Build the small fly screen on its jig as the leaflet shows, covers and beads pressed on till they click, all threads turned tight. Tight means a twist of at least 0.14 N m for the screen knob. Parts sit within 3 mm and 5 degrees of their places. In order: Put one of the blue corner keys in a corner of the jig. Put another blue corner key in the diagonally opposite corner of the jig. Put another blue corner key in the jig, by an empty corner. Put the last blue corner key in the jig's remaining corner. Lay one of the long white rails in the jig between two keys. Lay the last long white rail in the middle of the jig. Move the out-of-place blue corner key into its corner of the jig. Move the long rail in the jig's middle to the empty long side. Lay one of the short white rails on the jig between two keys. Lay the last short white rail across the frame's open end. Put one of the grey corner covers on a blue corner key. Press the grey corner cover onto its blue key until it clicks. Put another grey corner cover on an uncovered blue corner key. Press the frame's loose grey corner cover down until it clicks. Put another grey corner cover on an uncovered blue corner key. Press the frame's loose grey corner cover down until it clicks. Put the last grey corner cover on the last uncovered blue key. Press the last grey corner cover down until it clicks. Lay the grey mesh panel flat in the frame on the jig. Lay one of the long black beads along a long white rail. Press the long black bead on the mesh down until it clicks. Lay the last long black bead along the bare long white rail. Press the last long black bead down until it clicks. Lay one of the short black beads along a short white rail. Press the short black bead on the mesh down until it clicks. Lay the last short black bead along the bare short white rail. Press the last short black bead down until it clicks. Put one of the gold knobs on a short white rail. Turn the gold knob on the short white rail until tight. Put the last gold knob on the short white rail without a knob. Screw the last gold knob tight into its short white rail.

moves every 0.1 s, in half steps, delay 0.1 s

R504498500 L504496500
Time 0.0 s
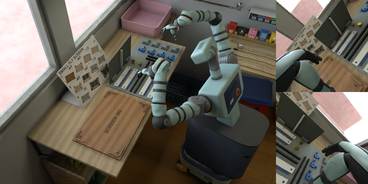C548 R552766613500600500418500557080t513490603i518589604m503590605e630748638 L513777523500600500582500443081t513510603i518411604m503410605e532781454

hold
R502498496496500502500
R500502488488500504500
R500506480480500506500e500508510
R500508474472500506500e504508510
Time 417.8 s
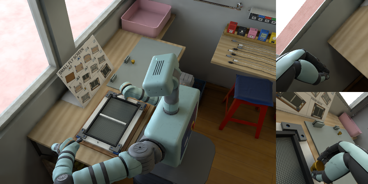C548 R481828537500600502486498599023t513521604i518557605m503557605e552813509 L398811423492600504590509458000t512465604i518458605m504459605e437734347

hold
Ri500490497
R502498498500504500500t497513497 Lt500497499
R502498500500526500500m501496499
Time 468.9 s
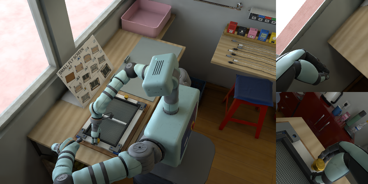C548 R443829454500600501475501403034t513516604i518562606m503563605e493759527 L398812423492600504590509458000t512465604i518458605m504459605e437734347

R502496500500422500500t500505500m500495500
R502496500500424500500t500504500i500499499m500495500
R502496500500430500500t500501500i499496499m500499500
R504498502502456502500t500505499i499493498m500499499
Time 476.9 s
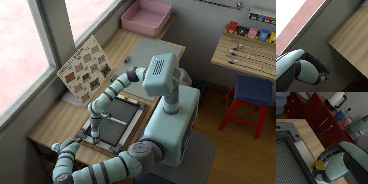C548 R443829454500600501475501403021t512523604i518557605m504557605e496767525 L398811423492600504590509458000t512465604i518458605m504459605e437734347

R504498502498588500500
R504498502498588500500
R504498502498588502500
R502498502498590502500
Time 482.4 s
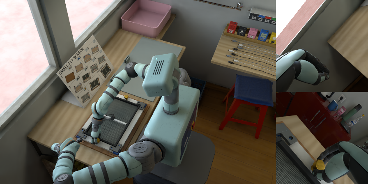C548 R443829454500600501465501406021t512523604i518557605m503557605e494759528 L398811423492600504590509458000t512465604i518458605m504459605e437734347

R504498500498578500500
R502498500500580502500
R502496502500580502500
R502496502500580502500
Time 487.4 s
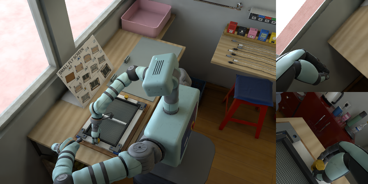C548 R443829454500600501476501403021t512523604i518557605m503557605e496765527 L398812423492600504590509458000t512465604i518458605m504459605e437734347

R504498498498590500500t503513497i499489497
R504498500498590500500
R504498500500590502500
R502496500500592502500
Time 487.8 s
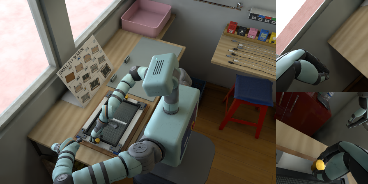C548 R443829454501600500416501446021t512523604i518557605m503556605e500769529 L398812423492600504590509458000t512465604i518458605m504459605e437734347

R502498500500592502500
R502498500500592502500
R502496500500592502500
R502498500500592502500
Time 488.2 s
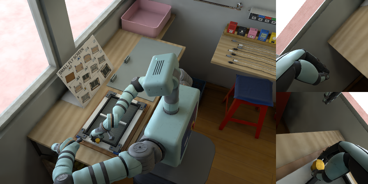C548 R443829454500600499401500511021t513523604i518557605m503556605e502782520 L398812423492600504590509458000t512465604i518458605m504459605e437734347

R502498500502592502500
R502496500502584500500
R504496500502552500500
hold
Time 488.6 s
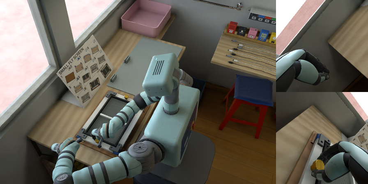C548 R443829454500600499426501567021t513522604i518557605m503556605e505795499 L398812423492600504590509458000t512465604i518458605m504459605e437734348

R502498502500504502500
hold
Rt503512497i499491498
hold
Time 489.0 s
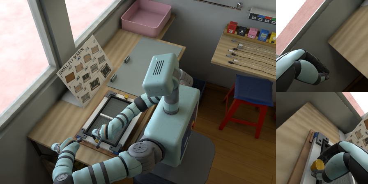C548 R443829454499600499429500570021t513522604i518557605m503556605e506797496 L398812423492600504590509458000t512465604i518458605m504459605e437734348

Rt502509498i500494499m500498499 Lt501497499
Rt500503500i500498500m500499500
Rt499499500i501500500m500501500
R504496500500498500500t499499500i500501500m500502500
R504496498500492500500t499498500i500502500m500502500
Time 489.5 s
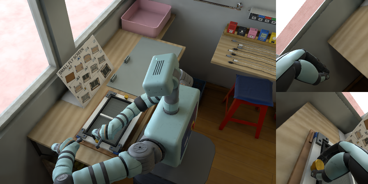C548 R443829454499600500429500570023t513521605i518558606m503556605e506797495 L398812423492600504590509458000t512465604i518458605m504459605e437734348

R502498498500470500500t500498500i500502500m500503500e482476544
R502498500500446500500t500495500i500505499m500505500
R504496502500436500500i500504500
R504496502500434500500i500502500
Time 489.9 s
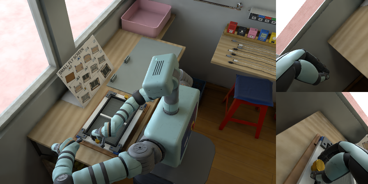C548 R443829453499600500412499548031t513518605i518562605m503561605e503793504 L398812423492600504590509458000t512465604i518458605m504459605e437734348

R504496502500434500500e488450568
R502496502500434500500t500505500i500496500m500496500
R502496502498434498500t500507500i500494500m500495500
R502496500498434498500i500494500m500495500
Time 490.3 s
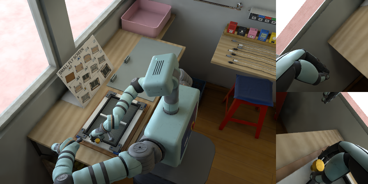C548 R443829454499600501400499500030t513518605i518561606m503560605e501783519 L398812423492600504590509458000t512465604i518458605m504459605e437734347

R502496500498434500500t500502500i500498500m500499500
R502496502500440500500t500506499i500495499m500499500
R502496502500464500500t501512497i499492498m500497499e494470518
R502496502498496500500t501515495i499489497m501495498
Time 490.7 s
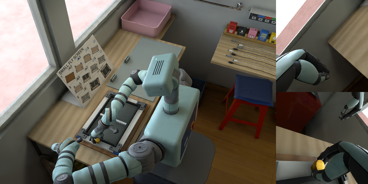C548 R443829454499600501410500456023t513522605i518558606m503558605e501774527 L398812423492600504590509458000t512465604i518458605m504459605e437734347

R502496500498532500500t500511497i499492498m501496499
R502496500500560500500t500508498i500493498m500498499
R502496500500572500500t501509498m500497499
R502496500500572502500t501511497i500492498
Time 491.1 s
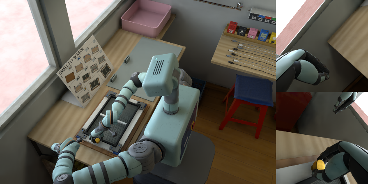C548 R443829454500600500401500484021t513523604i518557605m503557605e501777525 L398812423492600504590509458000t512465604i518458605m504459605e437734347

R502496500500568502500t501512497i499491498m500496499e500538446
R502496500500564500500t502513496i499491497
R504496500500562500500t502515496i499489497m500494499
R504496502500562500500i499490497
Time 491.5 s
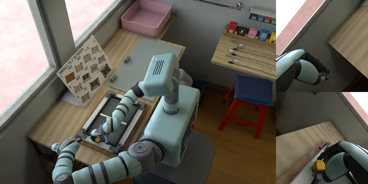C548 R443829453500600500406500534021t512523604i518556605m503557605e502786513 L398812423492600504590509458000t512465604i518458605m504459605e437734348

R502496502502562502500
R504498502502556500500e510532430
R504498502500532500500t506513497i499492498m500495498
Rt508511497i499493498
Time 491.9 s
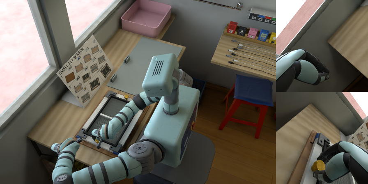C548 R443829453500600500428500569020t508523604i518556605m503557606e504795498 L398812423492600504590509458000t512465604i518458605m504459605e437734348

R504496502t508510498i499494499m500496499
R504496502502502500500t508509498m500497499
R502496500m501498499
Rm500499499
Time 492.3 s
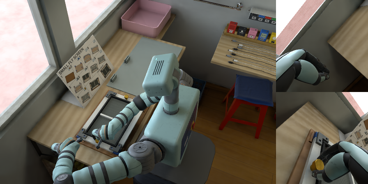C548 R443829454500600500429500570021t512522605i518557606m503555605e505796496 L398812423492600504590509458000t512465604i518458605m504459605e436734348

Rt505507499i499495499m501500500
Rt504506499
Rt502503500i500498500
Rt500500499i501500500
R502496498t500499500i500501500m499501500
R502496496500496500500t500498500i500502500m499502500
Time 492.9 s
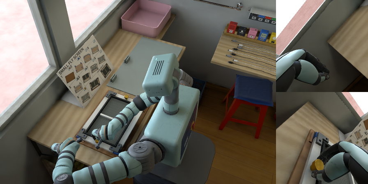C548 R443829454500600500429500570022t512521605i518557606m504556605e505796496 L398812423492600504590509458000t512465604i518458605m504459605e437734348

R502496498500478500500t501498500i499502500m500503500
R502498500500454500500t501503500i499496499m501500500
R504498502500442500500t502506499i499494499m501497500
R504496502498440500500t502512498i499490498m500495499e486454572
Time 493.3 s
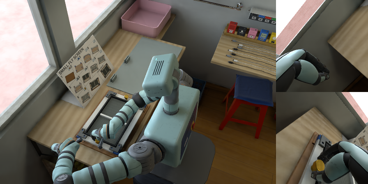C548 R443829453500600501418499557026t512520605i518559606m503559605e503793502 L398812423492600504590509458000t512465604i518458605m504459605e437734348

R504496502498438500500t501516496i499488497m500494498
R504496502500440500500
R502496500500460500500t498515496i500489497
Rt496513496i500490497
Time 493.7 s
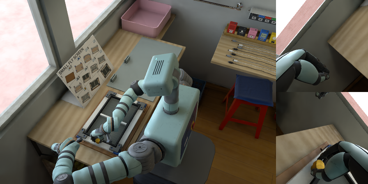C548 R443829453499600501401499515020t516523605i517556606m503556605e501784516 L398812423492600504590509458000t512465604i518458605m504459605e437734348

Rt495511497i500491498m500496499
R504496502498502500500t495510497i500492498m500497499
R504498502498522500500t495509497i500494498
R502498502500546500500t495507498i500495498m501498499e498524460
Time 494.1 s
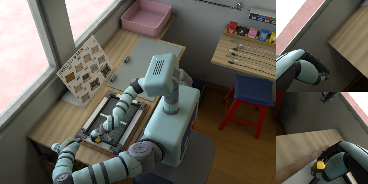C548 R443829453499600500400499509020t515523605i517556606m503556605e501783518 L398812423492600504590509458000t512465604i518458605m504459605e437734347

R502496500500558500500t496506498i500496499
R502496502500560500500t498509498i500494499m501496499
R504498502500560500500t501513496i499492498m500493498
R504498502502560500500t503515496i499492498e512536426
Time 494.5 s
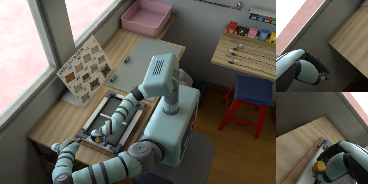C548 R443829453500600500412500547021t509523604i518555605m504558605e502790507 L398812423492600504590509458000t512465604i518458605m504459605e437734348

R504496502502540500500t505513497i499493498
R506496502502516500500t507512497i499494498
Rt508510498i499495499m500494498
Ri499496499 Li500502500
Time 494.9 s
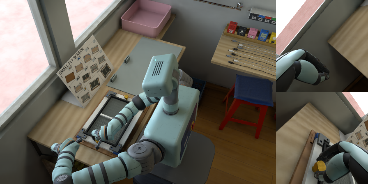C548 R443829453500600500428500570020t506523604i519554605m504558605e504795496 L398812423492600504590509458000t512465604i518458605m504459605e437734348

R504496502t509509498
Rt507509498
Rt503508498m500493498
hold
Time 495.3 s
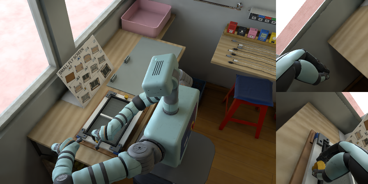C548 R443829453500600501429500570020t513524604i519554605m503558606e504795496 L398812423492600504590509458000t512465604i518458606m504459605e436734348

hold
Rt501504499i499498499m500497499
Rt501500500i500501500m500501500
R506498504t500499500 Lt500497499
R508498506498498502500t500498500i500502500m500502500
R506498506498478502500t500498500i500502500m500502500
R506498504500450500500t499499500i499500500m500500499
R504498502500434500500i498499500m500494500
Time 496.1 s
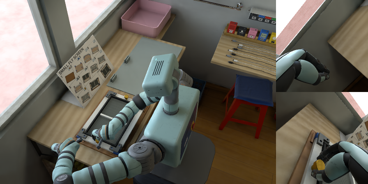C548 R443829453499600500425499566025t513521604i520558606m503560606e504794500 L398812423492600504590509458000t512465604i518458606m504459605e437734348

R502498502500428500500e482446580
R502496502500446500500m500495500
R504494500500476500500i500498499m500499499
Rt501514496i500489497m500496498
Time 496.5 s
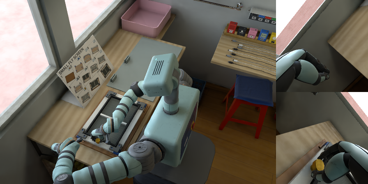C548 R443829454499600500403499526024t513520604i518558606m503556606e501785515 L398812423492600504590509458000t512465604i518458606m504459605e437734347

Rt503526491i499481494m500491496
Rt504533486i499477491m501488495
R502496500498502500500t504531486i499477491
R502496500498506500500i499476490
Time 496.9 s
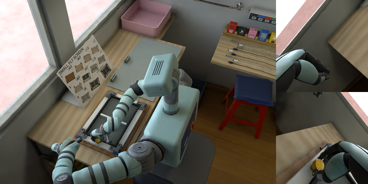C548 R443829454499600500403499523019t512524604i518557605m503554605e501785515 L398812423492600504590509458000t512465604i518458606m504459605e437734347

R504496500500510500500
R502496500500514500500i495477491
R502496500500516500500
R502496500500516500500t506530486m500488495
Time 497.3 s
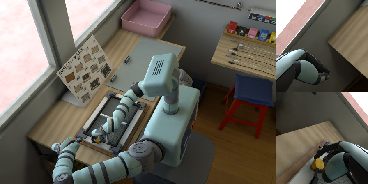C548 R443829454499600500405499530016t512525604i527552604m504554605e501786513 L398812423492600504590509458000t512465604i518458606m504459605e437734347

R502496500500514500500 Li499503499
R502496502500514500500t509527488i491482492m500488495 Lt501497499
R502496502500516500500t510523491i491484493m501490496e498504484
R504496502500516500500t511526489i492482492m501488495 Li500502499
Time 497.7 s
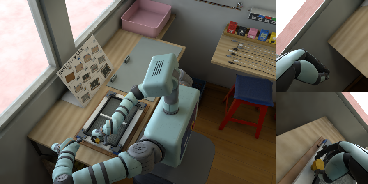C548 R443829453499600500409500541016t509525603i524553605m503555605e502789510 L398812423492600504590509458000t512465604i518458605m504459605e437734347

R504498502500516500500t511529486i495479491m502486494
R504498502500518500500t511532485
R504496502500518500500m501488495
R504496500500516500500i503478492 Lt501496499
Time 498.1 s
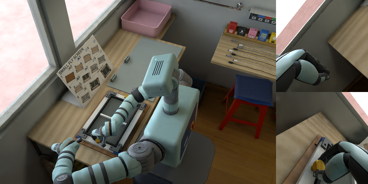C548 R443829454499600500414500552019t511523604i514556605m503554605e502791506 L398812423492600504590509458000t512466604i518460605m504459605e437734348

R504496500500516500500m500490496
R504496500500514500500
R502498498i497475490m500494498 Lt501496499
Li500499500
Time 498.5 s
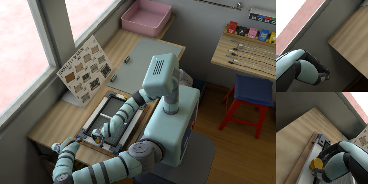C548 R444829454500600500421500561017t514524604i521557606m503550603e503793502 L398811423492600504590509458000t512466604i518460605m504459605e437734347

hold
Rt507530486i499476490 Lt500497498
Rt504515495i500488496m501498499
Rt501500500i501500500m501500500
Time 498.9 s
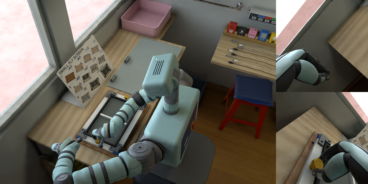C548 R443829454500600500421500561017t513524604i516557605m503550604e503793502 L398812423492600504590509458000t512466604i518460605m504459605e437734347

Rt500499500i501501500m500501500
Rt500499500i501501500m500502500
Rt500499500i500502500m500503500
Rt501497500i500503500m500504500
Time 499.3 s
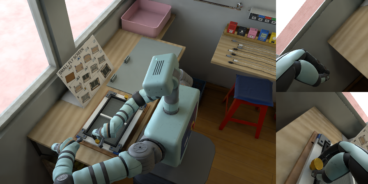C548 R444829454500600500421500561021t512522604i518559606m503552604e503793502 L398812423492600504590509458000t511467603i518460605m504460605e437734347

Rt501492500i500507500m500510501
Rt500494500i500504500m500511501
Ri500501500
Rt500499500m500503500
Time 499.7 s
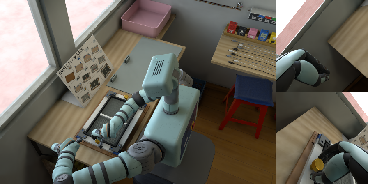C548 R443829453500600500421500561035t513516604i517565606m503563605e503793502 L398812423492600504590509458000t511467603i518460605m504460605e437734347

Rm500499500
hold
Rt500501500 Li501499500
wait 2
R500496498
R498496496
R500496496500484500500
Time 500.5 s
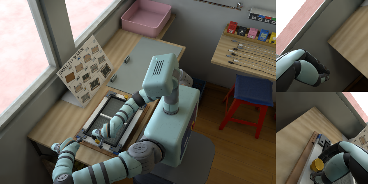C548 R443829453500600500421500561034t513516604i517564606m503563605e503793501 L398812423492600504590509458000t512466603i519460605m504460605e437734348

R502498498500462500500i500498499e484468544
R502498502500448500500t500504500i500494499m500496500
R502496504500444500500i500494500
R502496502500458500500t500504500m500496500
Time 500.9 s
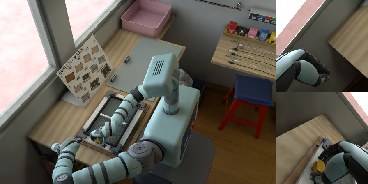C548 R443829453500600500409500541032t513516604i517561605m503562605e501788509 L398812423492600504590509458000t512466603i519460605m504460605e437734348

R504496502t500504500i500496500m500496500
Rm500496500
Rt500504500i500499500m500496500
Rt499500500i500499500m501500500
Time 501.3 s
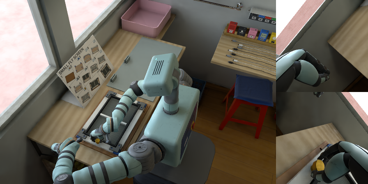C548 R443829453500600500403500523024t513520604i517558605m503557605e500785514 L398812423492600504590509458000t512466603i519460605m504460605e437734347

R502498500500502500500t501513496i500490497m501497498
R502498500500506500500t502526491i500481494m501492497
R504496500500512500500t504533486i499477491m500489496
R502496500500514500500t504531486
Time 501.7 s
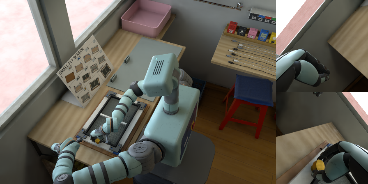C548 R443829453500600500403500525021t513522604i518556605m504556604e500785514 L398812423492600504590509458000t512466603i519460605m504460605e437734347

R502496500500514500500t504532486i499477491m500488496
R504496502500516500500e498504488
R504496502500516500500
R502496502500516500500t506529488i494485494
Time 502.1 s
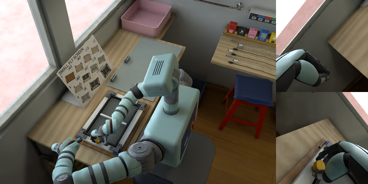C548 R443829453500600500407500536017t511524604i523551605m503556605e500787511 L398812423492600504590509458000t512466603i519460605m504460605e437734347

R502496500500516500500t507523491i493491496m501490496
R502498502500516500500m501489496
R504498502500516500500t509526490i496488495m501488495
R504498504500516500500t510529488i497486494m501486495 Li500499500
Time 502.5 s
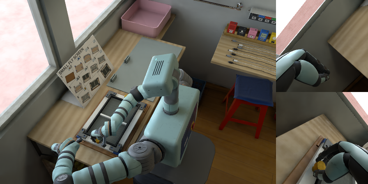C548 R443829452500600500412500547017t510524604i520551604m503557605e501789507 L398812423492600504590509458000t512466603i519460605m504460605e437734347

R504498504500516500500t510531485i497483492m501484493
R504498504500518502500
R504498504500518502500t511531485i497484493
R504498504500512500500
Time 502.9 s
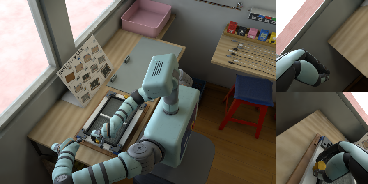C548 R443829452500600500417500556017t510525604i520551604m503558606e502791503 L398812423492600504590509458000t512466603i519460605m504460605e437734348

hold
hold
R504496502500500500500
Rt513530485m500483493
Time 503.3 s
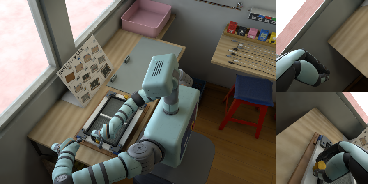C548 R443829452500600500420500561017t510525604i520551604m504558605e502792501 L398812423492600504590509458000t512466603i519460605m504460605e437734348

hold
hold
R504498502t505526487i497484492m502482492
Rt494514494i498485493m502487496
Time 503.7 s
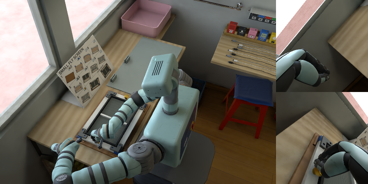C548 R442829452500600500420500561000t523541598i519546603m502555604e502792501 L398812423492600504590509458000t512466603i519460605m504460605e437734348

hold
Rt494513494i499485494
Rt496509494i502486494
Rt495497500i502495498m500500499
